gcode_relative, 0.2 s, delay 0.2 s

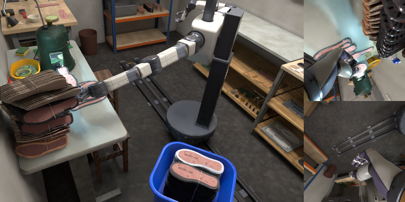R 460 -566 885, 92 -23 -31, -30 7 -95, 21, tips 15 29 124, 21 64 125, 3 65 125, -12 65 122, -28 67 109. L 530 811 906, 98 -17 9, -9 1 100, 0, tips 15 -36 124, 22 -50 125, 5 -50 123, -13 -50 121, -28 -49 109. Base. Camera -266 1539 1706, 30 -70 -65, -89 -45 6

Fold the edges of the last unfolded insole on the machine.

T1 G91 G1 X0.0 Y0.0 Z0.0 A0.0 B0.0 C0.0 S21.3
T2 G91 G1 X0.0 Y0.0 Z0.0 A0.0 B0.0 C0.0 S0.5
